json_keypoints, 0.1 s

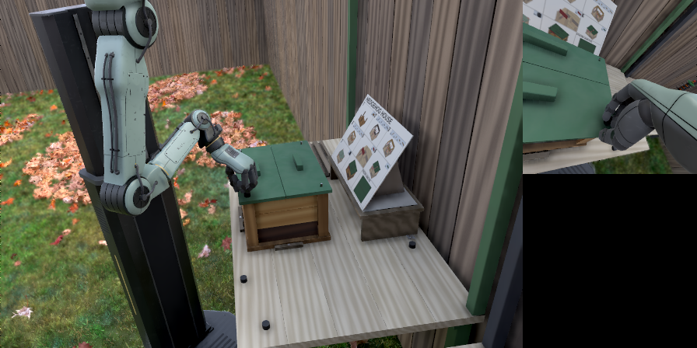R 141 239 219, 0 0 -100, 96 26 0, 12, tips 20 31 149, 30 65 144, 7 60 140, -13 48 80. Base. Camera 944 -545 897, -59 64 -49, 77 63 -9
{"arm": {"points": [141.6, 238.8, 339.2, 126.0, 235.1, 219.3, 156.4, 243.4, 219.2], "thumb": [19.6, 31.5, 148.7], "index": [29.8, 64.8, 144.2], "middle": [6.9, 59.5, 139.7], "ring": [-13.3, 48.4, 79.7]}, "base": [0.0, 0.0, 0.000]}

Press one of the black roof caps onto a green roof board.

{"arm": {"points": [151.9, 237.6, 335.2, 119.3, 228.6, 215.2, 184.3, 246.0, 215.2], "thumb": [19.8, 30.7, 148.5], "index": [30.8, 97.8, 150.2], "middle": [9.9, 99.5, 152.6], "ring": [-13.3, 48.5, 80.3]}, "base": [0.2, 0.0, 0.000]}
